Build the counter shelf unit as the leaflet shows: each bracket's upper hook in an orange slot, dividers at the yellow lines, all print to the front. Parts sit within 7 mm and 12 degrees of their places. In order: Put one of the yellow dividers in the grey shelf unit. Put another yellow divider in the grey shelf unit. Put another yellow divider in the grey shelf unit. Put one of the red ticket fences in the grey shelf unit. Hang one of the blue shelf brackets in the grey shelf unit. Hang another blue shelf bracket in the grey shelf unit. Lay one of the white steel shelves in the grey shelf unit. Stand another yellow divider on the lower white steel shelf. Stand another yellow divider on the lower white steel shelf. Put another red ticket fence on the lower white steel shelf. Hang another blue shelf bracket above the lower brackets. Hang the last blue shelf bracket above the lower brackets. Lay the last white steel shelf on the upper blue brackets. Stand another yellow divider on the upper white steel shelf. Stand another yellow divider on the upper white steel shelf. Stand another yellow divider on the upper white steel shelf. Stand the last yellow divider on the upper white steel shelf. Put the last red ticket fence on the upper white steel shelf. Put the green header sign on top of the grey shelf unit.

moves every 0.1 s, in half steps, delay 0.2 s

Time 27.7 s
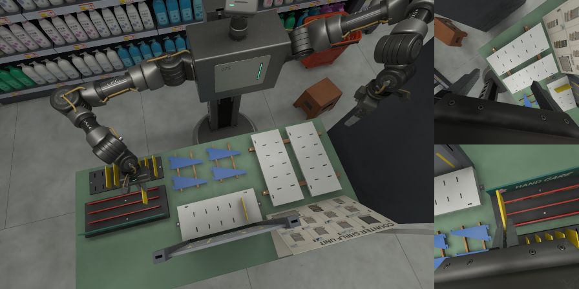C570 R424743284508593463403500477003e373669343 L629687351500600500448500415110e657612407

R612494472e580482399
R612494472
R611498470
R609506470
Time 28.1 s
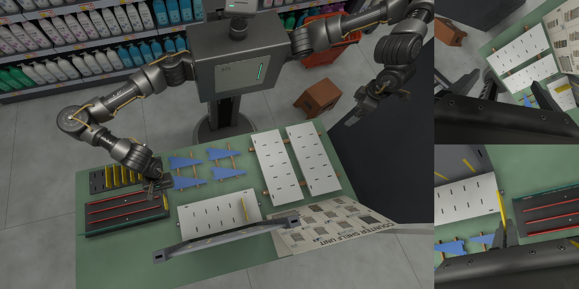C570 R448743278508593463403500477003e389665322 L629687351500600500448500415110e656612407

R609512468
R609516468
R609522468e605506445
R607530468e606512453
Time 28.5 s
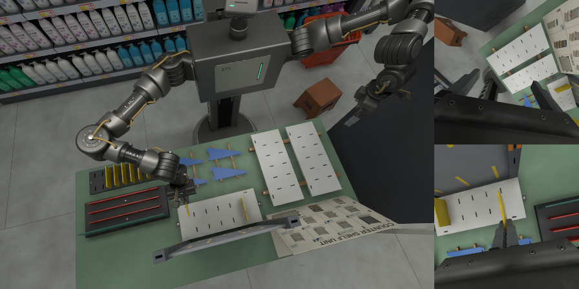C570 R471744271508593464403500477003e410666306 L629687351500600500448500415110e656612407

R601538469e601522463
R590552472e591532470
R572560476e574538480
R545558487e547544491
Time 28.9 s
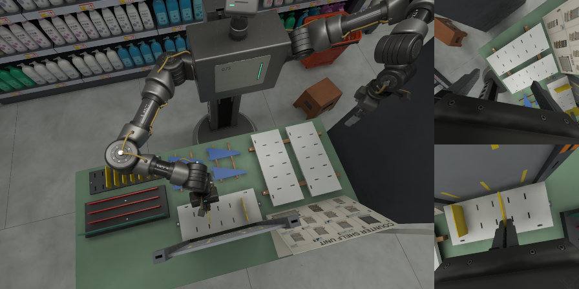C570 R493751265508593464403500477003e432670298 L629688351500600500448500415110e656612407

R517546494e518536498
R502528500e500518500
hold
hold
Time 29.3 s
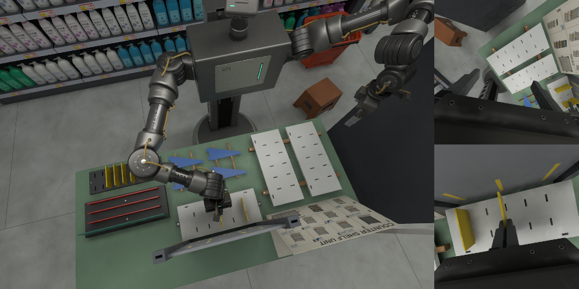C570 R501763262508593464403500477003e439677296 L629687351500600500448500415110e656612407

hold
R500518498498500500500
R500536496494498499500
R500542498494498499500
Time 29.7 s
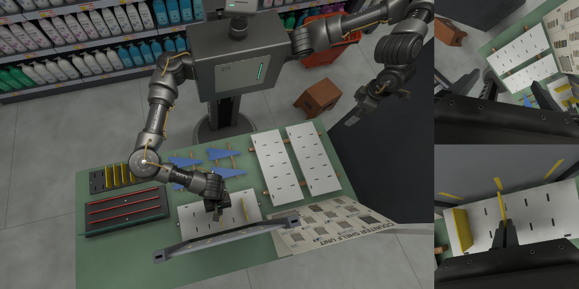C570 R501763262509593463403500477003e439678296 L629687351500600500448500415110e656612407

R498534498494500499500
R500526500
R500520500
R500512500
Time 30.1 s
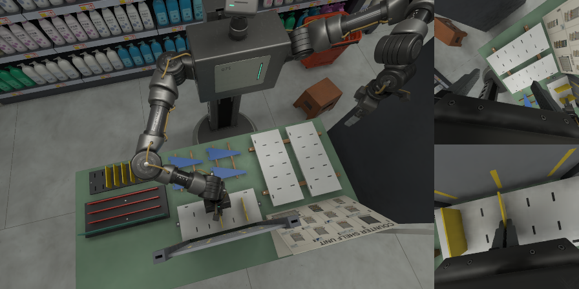C570 R501771262510591460403500476003e438683297 L629687351500600500448500415110e657612407

hold
hold
hold
R498508500504500502523
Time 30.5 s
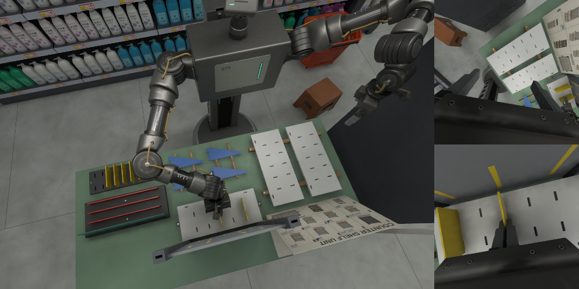C570 R501772262510590458403500477003e438684297 L629687352500600500448500415110e657612407

hold
hold
hold
hold
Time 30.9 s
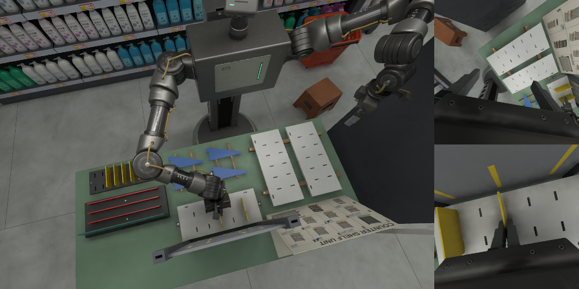C570 R501773262509590458403499477020e438684297 L629688351500600500448500415110e657612407

hold
R500494502
R500472500
R498446500
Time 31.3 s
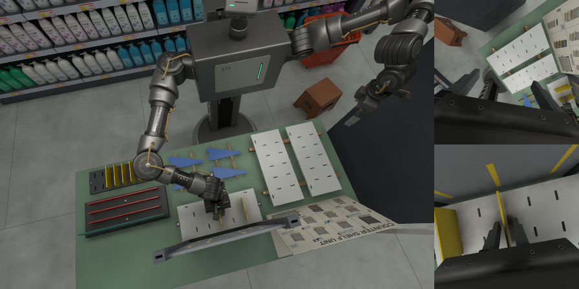C570 R501773262509591459403499477026e439684297 L629687351500600500448500415110e656612407

R492422503
R479414508
R451420515
R424438524502500500500
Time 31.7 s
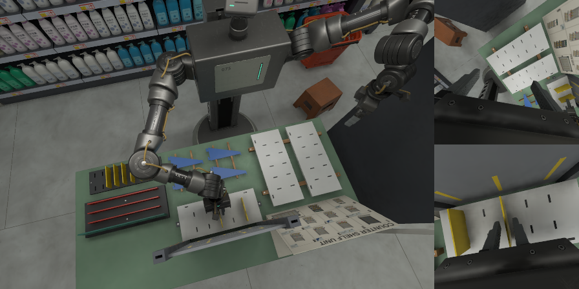C570 R500761262509591459403499476026e435675297 L629688351500600500448500415110e656612407

R405458530e407464530
R397470533
R393480536
R393484536502500502500
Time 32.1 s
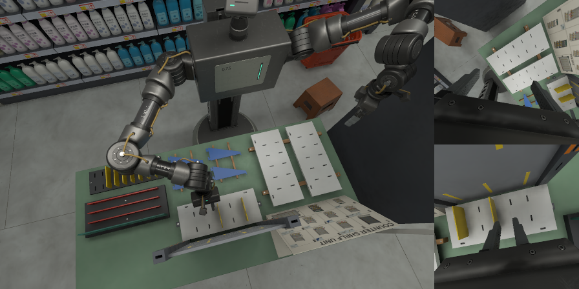C570 R484749267510591459403500476026e417668303 L629688351500600500448500415110e656613407

R393490536
R395492533
R393496534502500500500
R391498536e407498590
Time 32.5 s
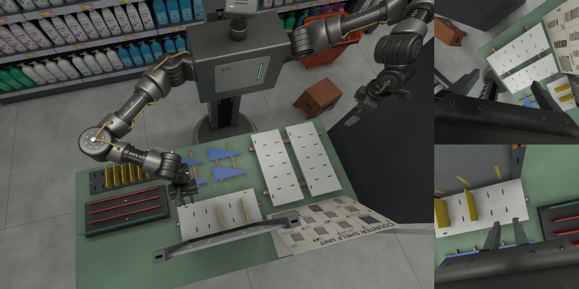C570 R461746275509591460403499476026e395667316 L629687351500600500448500415110e656613407

R393498536502500500500e415502593
R395498535e422508599
R393502536
R393504534502500502500
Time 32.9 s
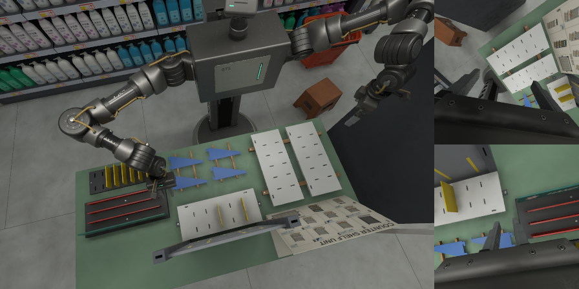C570 R439745282509592461403500476026e377668336 L629687351500600500448500415110e656612407

R391506536
R393508536
R395510535
R395512535502502500500
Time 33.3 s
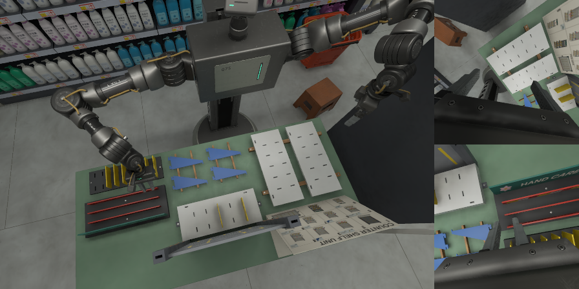C570 R416746289509592462403500476026e366671359 L629687351500600500448500415110e657612407

R395514535
R393516536e487512584
R395518535e492512577
R397522535e495508567
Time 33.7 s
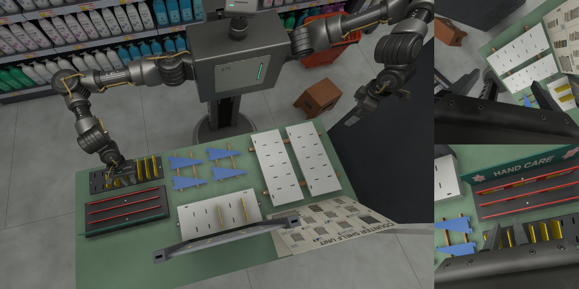C570 R394749297509592463403500477026e361672378 L629687351500600500448500415110e656613407

R397526535e497502551
R401536535e498506536
R413546529e501504526
R426554526e499506510
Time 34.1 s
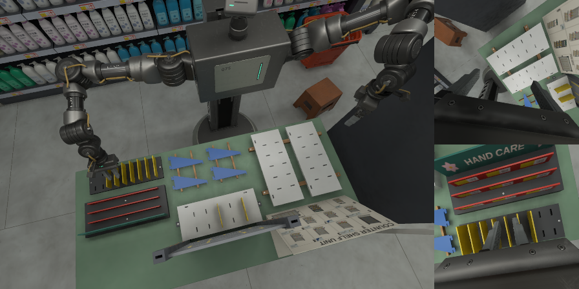C570 R372754304509592463403500477026e361674389 L629687351500600500448500415110e656612407

R450554517e500502498
R473544511e499506492
R490522503500500502500e499504492
R498506500
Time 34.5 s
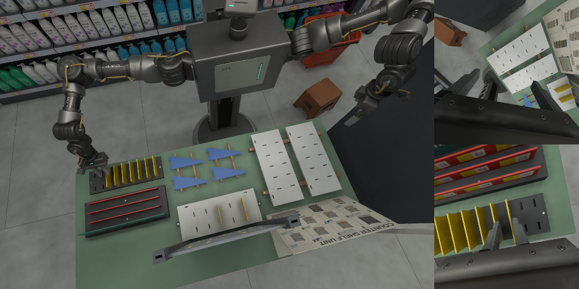C570 R359765309509593463403500477026e361674390 L629687351500600500448500415110e656612407

hold
hold
R502524500
R502550500
